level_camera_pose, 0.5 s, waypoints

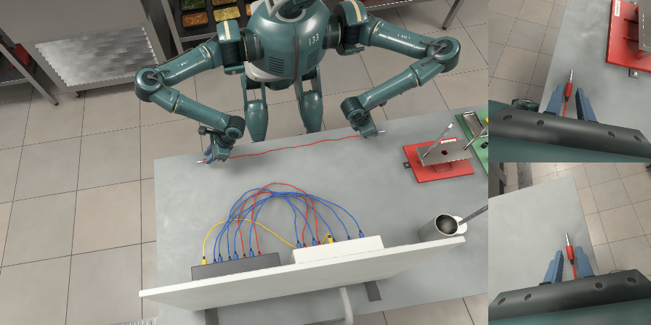R -213 1093 584, -57 82 -7, -14 -1 99, 24. L 406 1093 674, 57 82 9, 14 1 -99, 24. Base. Camera 1125, -6 89 45, 100 7 0
R447773396443582493486499599024 L601773419557582509514501401024 B500500500

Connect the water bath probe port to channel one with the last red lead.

R446778396443582493487499599024 L602778419557582509514501401024 B500501500
